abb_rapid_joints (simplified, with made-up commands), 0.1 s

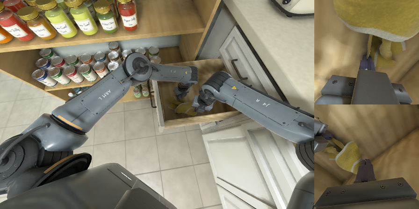R joints 100 11 -117 87 -70 9 -27, 510 -74 574, 2 -8 -100, 21 -98 8, 2. L joints 87 0 -126 53 -58 20 19, 584 67 468, -2 -1 -100, -77 64 1, 3. Torso joints 317. Base. Head 31 69. Camera 208 29 1184, 31 19 -93, 52 -85 0
T_ROB_R: MoveAbsJ [100.2,11.4,-116.7,86.7,-69.8,9.0,-27.3], v10, fine, tool0;
T_ROB_R: g_MoveTo 1.9;
T_ROB_L: MoveAbsJ [86.8,0.2,-126.2,52.6,-58.1,19.7,18.7], v10, fine, tool0;
T_ROB_L: g_MoveTo 2.5;
Set_torso [317.1];
Set_base [0.0,0.0,0.0];
Set_head [31.4,68.8];

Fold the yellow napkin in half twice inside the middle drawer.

T_ROB_R: MoveAbsJ [100.2,11.3,-116.8,86.6,-70.0,9.3,-27.4], v10, fine, tool0;
T_ROB_R: g_MoveTo 0.4;
T_ROB_L: MoveAbsJ [87.5,0.5,-125.9,53.4,-58.7,19.5,18.8], v40, fine, tool0;
T_ROB_L: g_MoveTo 0.7;
